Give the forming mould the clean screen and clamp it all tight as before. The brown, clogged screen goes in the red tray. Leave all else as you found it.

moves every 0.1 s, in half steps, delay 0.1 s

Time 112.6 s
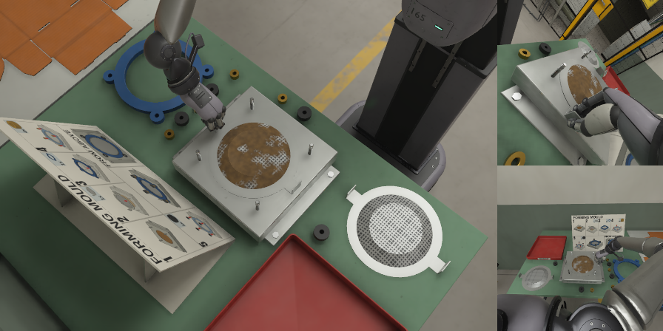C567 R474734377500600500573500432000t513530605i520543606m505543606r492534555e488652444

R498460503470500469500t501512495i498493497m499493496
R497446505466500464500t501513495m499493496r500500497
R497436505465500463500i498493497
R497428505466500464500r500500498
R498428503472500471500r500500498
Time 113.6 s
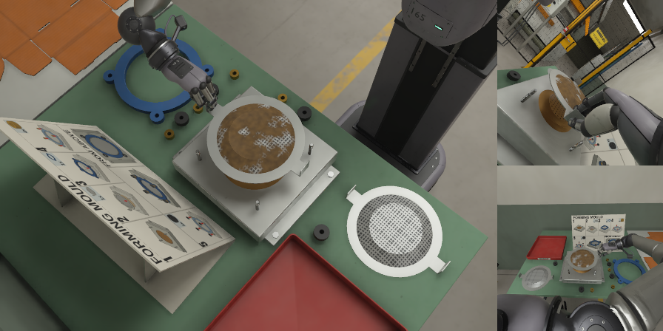C567 R474715377531590471566457439000t512532604i519542605m505542605r492534550e489656450

Rr500501498
hold
R505498496
R519498479
R539498459m499492496r500501499
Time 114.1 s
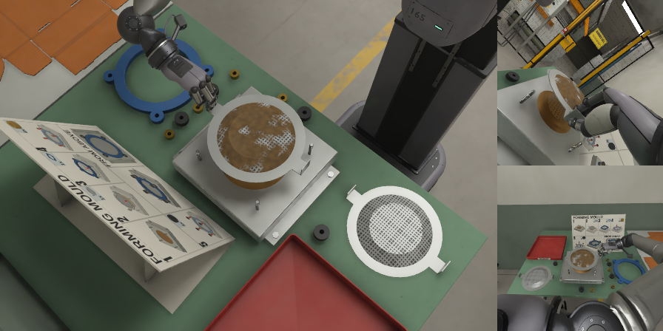C567 R474715377531590471566457439000t512532604i519542605m505542605r492535547e489656451

R560498435e498500486
R580498417
R592498403498504499500
R598498398498510499500
R599496396498522499500
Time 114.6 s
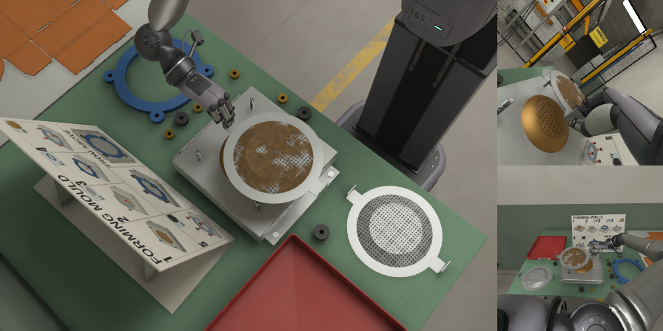C567 R484715365531590471566457439000t512531604i519542605m503542605r492536546e488656447

R599496396498534499500
R598496395498544499500
R595498393498548499500
R586500387500550500500
R575502382500552500500
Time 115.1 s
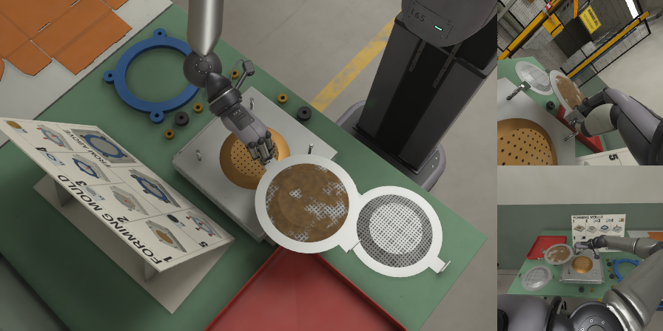C567 R502715344525590465552457426000t512531604i519542605m503542605r492536546e487654441

R560504376500552500500
R546506371497552500500
R528508366497550500500
R513512363497550500500
R500520364497548500500
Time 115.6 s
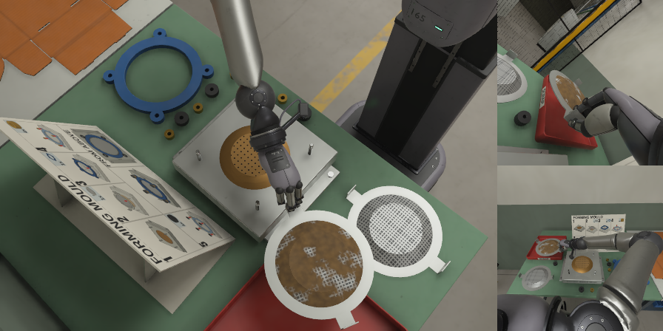C567 R513717321513590459525457413000t512531604i519542605m503542605r492536546e488654423

R496532370499542502500
R495550399499530502500
R498566430499518502500
R498572462504510501500
R498570482512504501500
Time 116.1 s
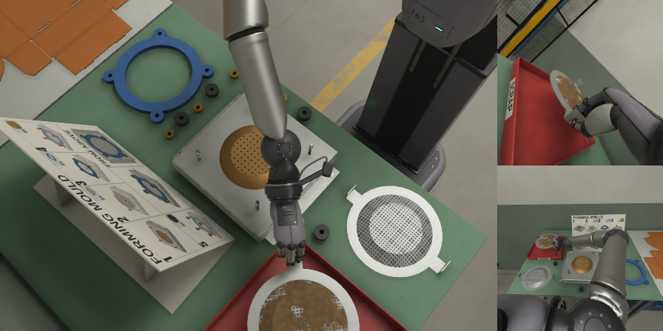C567 R512724298502590457504457410000t512531604i519542605m503542605r492536546e495660403

R501562491519502501500
R503560495523500502500
R502556497523500502500
R501556496525500503500
R500550497523500502500
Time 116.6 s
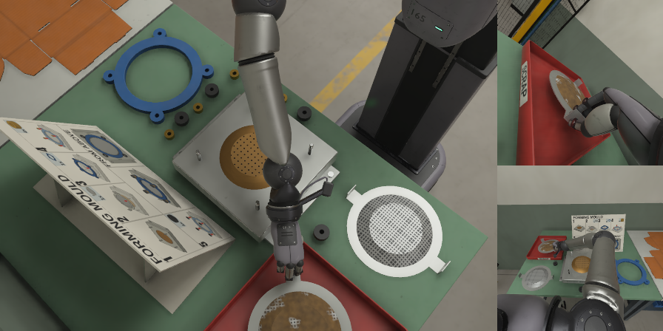C567 R512737296501595468502468405000t512531604i519542605m503542605r492536546e500662393

R500544497520500502500t501512496m501492495
R501530498
hold
hold
hold
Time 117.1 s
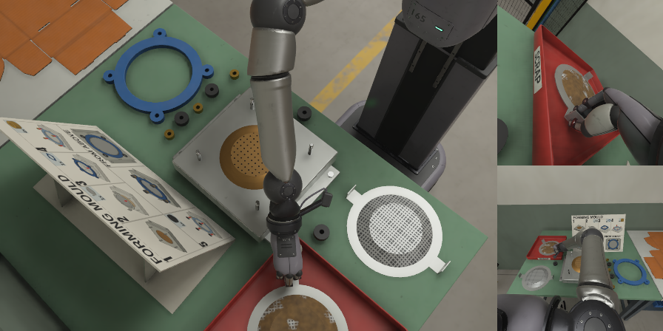C567 R512745296501598480503479402000t512531604i519541605m504541605r492536546e507661385

hold
hold
hold
hold
R503500502
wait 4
Rt500506498i499497499m500497498
R502500501502498501500t500499500i500499500m500499500
R502500501502496501500t500498500i500501500m500501500
R502498501502494501500t500497500i500503500m500503500
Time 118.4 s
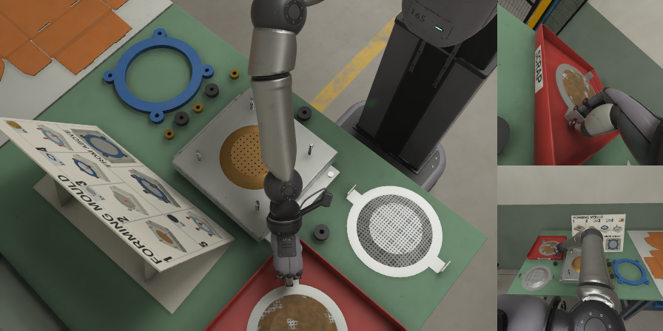C567 R512746296501598480503480402000t512531604i519542605m505542605r492536546e507661385

R502486501t500497500i500504500m500504500
R500472500t500492500i500512500m500511500r500499502
R502456501t501489500i500515500m500515500r500498505
R503446502t501493500i501513500r500498505
R511438512502492501500r500499505
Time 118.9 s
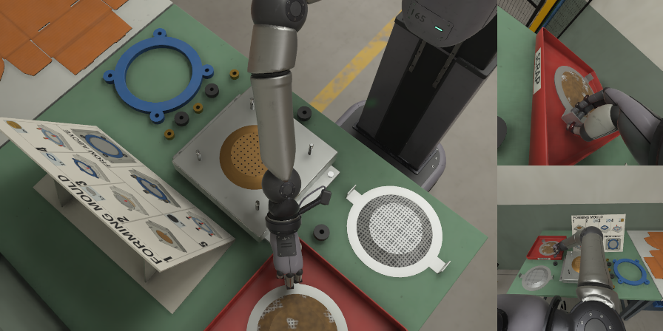C567 R512743296501598481505481402017t512523604i519552605m505552605r492535548e507658385

R520436524503482502500r500500504
R538452546507472505500r500500504
R555472568509462504500
R568494584511456505500
R573506590512454504500m501500500
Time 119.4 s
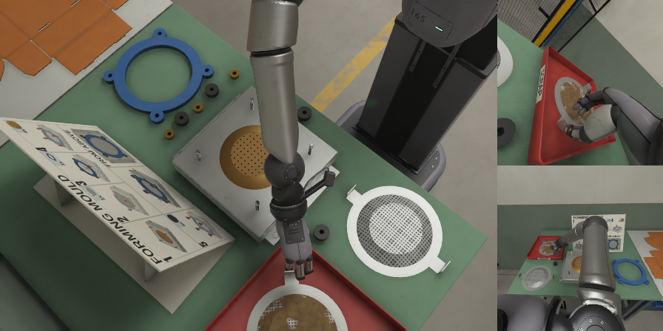C567 R516733302501599483517483403028t513519604i520559605m505559605r492534555e506646388

R574512593514452505500
R576514594514452505500
R576516594514452505500
R576516594514452505500
R575516592512452504500
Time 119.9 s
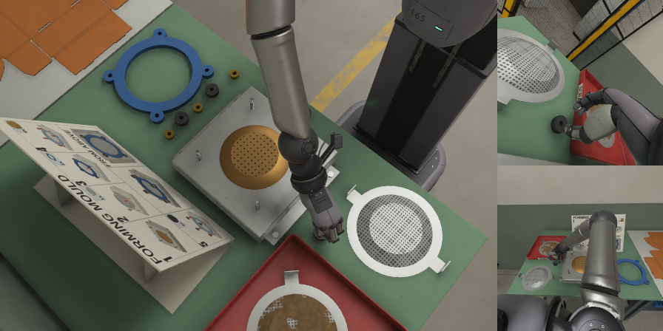C567 R530735320502600492547492412028t513519604i520559605m506559605r492534555e504641394

R573516590512454504500
R564514579509464504500
R553510567508474503500
R537506545
hold
